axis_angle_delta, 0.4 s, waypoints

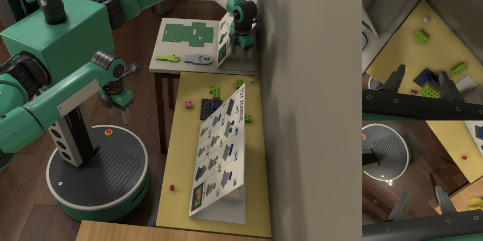R 409 -145 280, 0 1 -100, 99 -11 0, 51. L 588 428 203, 0 0 -100, 84 -55 1, 68. Camera 938 -655 1061, -33 57 -75, 87 50 0

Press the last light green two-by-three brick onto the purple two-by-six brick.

right position: -0.2 -0.4 0.0; rotation: -0.14 0.03 -0.99 0.6
left position: 0.5 -0.6 0.0; rotation: -0.14 -0.12 -0.98 0.6
